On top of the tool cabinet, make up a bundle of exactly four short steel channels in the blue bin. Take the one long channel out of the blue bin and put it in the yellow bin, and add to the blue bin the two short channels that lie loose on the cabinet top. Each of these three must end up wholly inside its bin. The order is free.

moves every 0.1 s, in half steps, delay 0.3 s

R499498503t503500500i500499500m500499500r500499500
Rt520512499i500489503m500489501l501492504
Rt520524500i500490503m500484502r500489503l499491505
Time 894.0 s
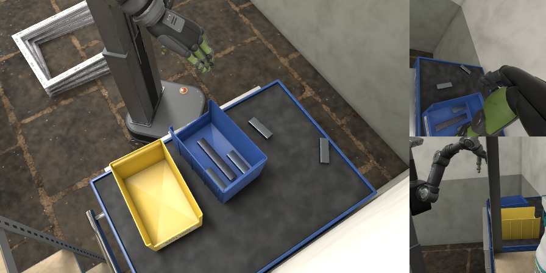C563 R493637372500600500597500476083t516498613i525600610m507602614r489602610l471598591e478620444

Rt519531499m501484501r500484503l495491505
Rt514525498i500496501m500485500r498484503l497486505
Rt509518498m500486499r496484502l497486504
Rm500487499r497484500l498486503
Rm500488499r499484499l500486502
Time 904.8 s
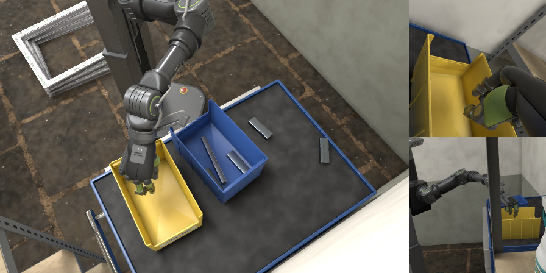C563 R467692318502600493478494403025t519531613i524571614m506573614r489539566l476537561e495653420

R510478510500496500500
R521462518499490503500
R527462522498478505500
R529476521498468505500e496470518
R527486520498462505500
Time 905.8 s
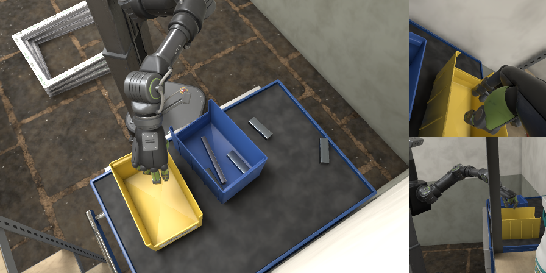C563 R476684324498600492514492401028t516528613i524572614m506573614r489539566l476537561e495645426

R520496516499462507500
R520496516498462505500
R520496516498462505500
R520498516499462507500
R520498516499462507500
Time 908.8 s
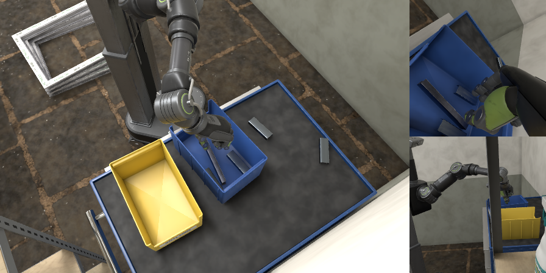C563 R507692344496596474591514538028t516528613i524572614m506573614r489539566l476537561e487641419

R499520503501500502500
R499544503
R500562500504502503500
R500566500504504503500e505518488
R500560500502502504500
R499552503
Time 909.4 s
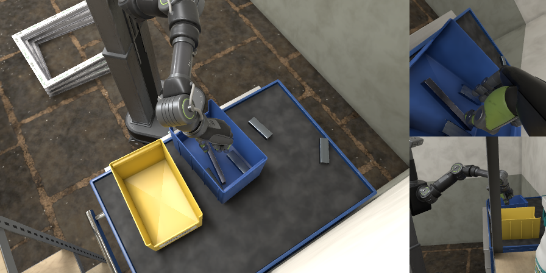C563 R507700344495597475592515538028t516528613i524572614m506573614r489539566l476537561e488644418

R497544504
R499536503500502500500
R499526503
R499520503
R499510503
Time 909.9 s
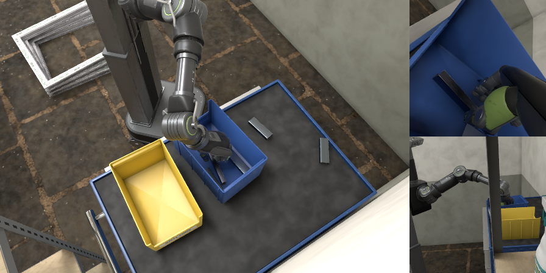C563 R507714344492597476592516536028t516528613i524572614m506573614r489539566l476537561e489648416

R499502503
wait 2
Rt498506501i501491499m501495501
Rt498505502i501489499
Rt499506501i500489498m500494500
Rt502511499i499491498m500492499
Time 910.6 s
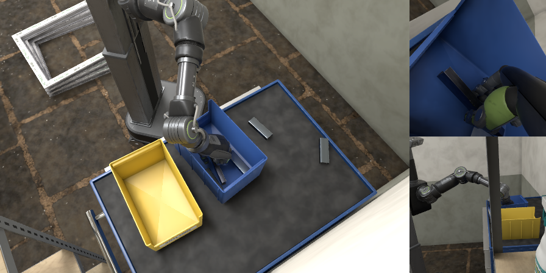C563 R507717344492597476592516536028t516528613i525571614m506573614r489539566l476537561e490649416

Rt503514497i499493498m499492498
Rt503513497m500492498
Rt504520494i499494498m499492498
Rt504521492i499492497m500492498
Rt504522491i499490496m499492498
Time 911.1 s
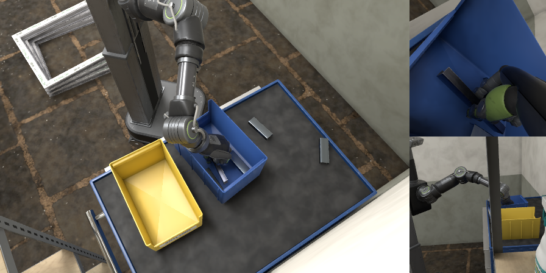C563 R507717344492597476592516536005t516539614i525558612m507563614r489539566l476537561e490649416

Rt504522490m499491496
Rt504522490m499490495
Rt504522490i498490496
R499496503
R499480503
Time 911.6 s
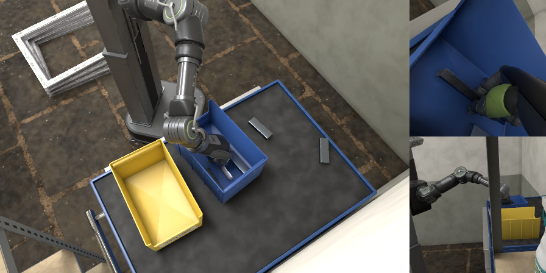C563 R507717344493597476592516536000t516543613i526558611m506560614r489539566l476537561e490649416

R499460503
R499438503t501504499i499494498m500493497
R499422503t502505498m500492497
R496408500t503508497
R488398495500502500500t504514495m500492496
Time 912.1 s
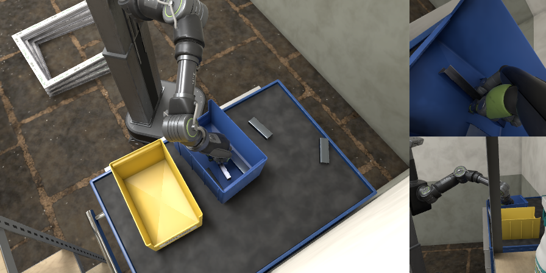C563 R507711344492597476592516536000t516543613i526558611m506559613r489539566l476537561e489647417

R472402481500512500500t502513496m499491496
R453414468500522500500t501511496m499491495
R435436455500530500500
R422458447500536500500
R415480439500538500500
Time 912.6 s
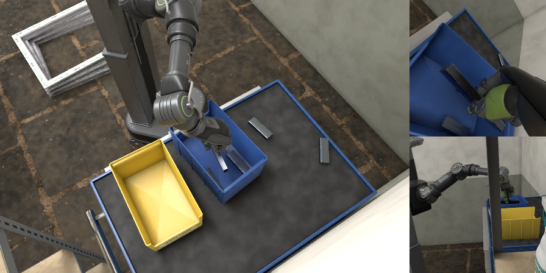C563 R503687341491597477594516531000t517541614i526557611m507555612r489539566l476537561e482641415

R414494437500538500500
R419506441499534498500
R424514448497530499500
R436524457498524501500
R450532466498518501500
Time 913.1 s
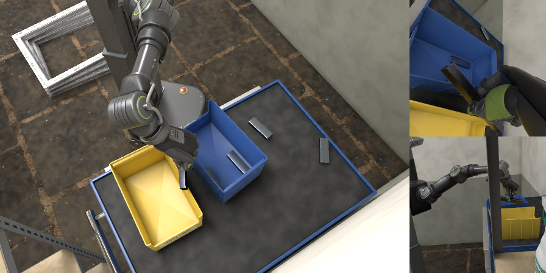C563 R482680326484597482599516499000t517540613i526556611m508554612r489539566l476537561e467645404

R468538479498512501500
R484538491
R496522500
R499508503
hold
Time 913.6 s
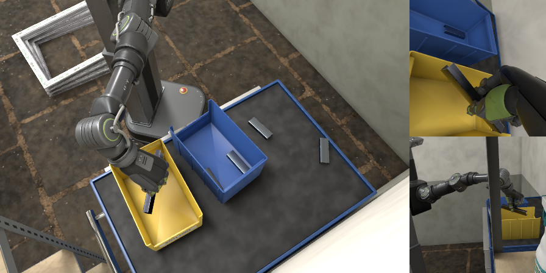C563 R468688316481597484597516482000t517540613i526556611m508554612r489539566l476537561e459652399

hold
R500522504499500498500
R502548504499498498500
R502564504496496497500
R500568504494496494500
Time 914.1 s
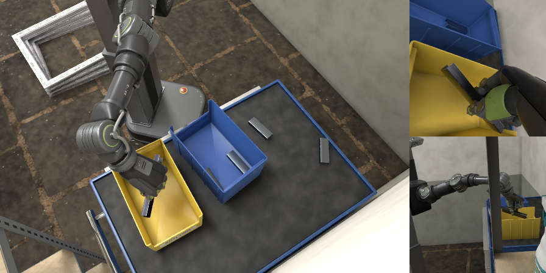C563 R468691315481597484597516482000t517540613i526556611m508554612r489539566l476537561e460652399

R498564505494496494500e507504501
R500558504495496496500
R500548504496498497500
R499540503496498497500
R502528504
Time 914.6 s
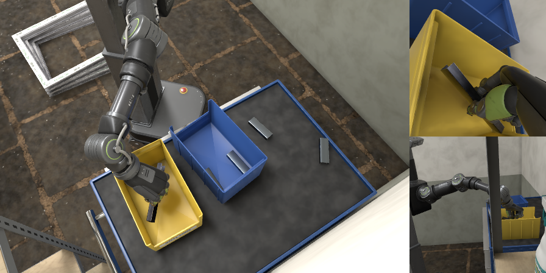C563 R468708315486597480598511485000t517540613i526556611m508554612r489539566l476537561e464654400

R500520504
R499508503
R499502503
hold
hold
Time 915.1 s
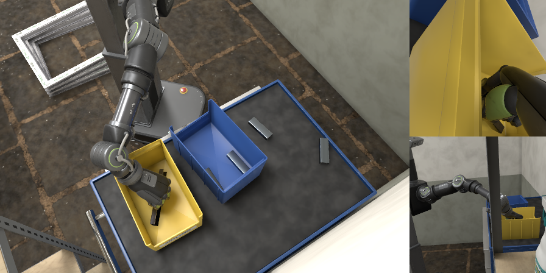C563 R468717316487597478598510486000t517540613i526556611m508554612r489539566l476537561e464656399

Rt499499500i501507502m502508503
Rt502495499i500510503m501505501
Rt503495499i499511502m500505500
Rt504495499i499511502m500506500
Rt499490500i498510502
